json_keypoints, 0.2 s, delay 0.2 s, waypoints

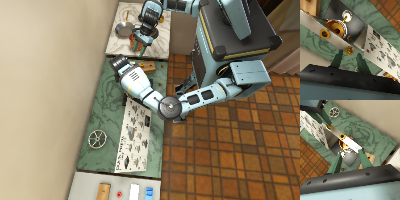R 458 -74 1126, 42 36 -83, 64 -77 0, 50. L 539 120 1071, 0 0 -100, -21 98 0, 42. Base. Camera 427 522 1801, -3 -37 -93, -100 8 0
{"right": {"points": [407.3, -116.8, 1225.4, 435.6, -46.9, 1125.7, 480.5, -100.5, 1125.4]}, "left": {"points": [539.8, 120.4, 1190.9, 532.9, 150.5, 1070.9, 546.0, 90.0, 1070.9]}, "base": [0.0, 0.0, 0.000]}

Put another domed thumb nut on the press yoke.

{"right": {"points": [375.5, -94.3, 1145.4, 384.5, -34.8, 1035.9, 433.5, -84.6, 1035.2]}, "left": {"points": [523.9, 145.9, 1219.4, 489.5, 155.5, 1100.7, 531.2, 109.8, 1101.1]}, "base": [-0.1, 0.1, 0.000]}
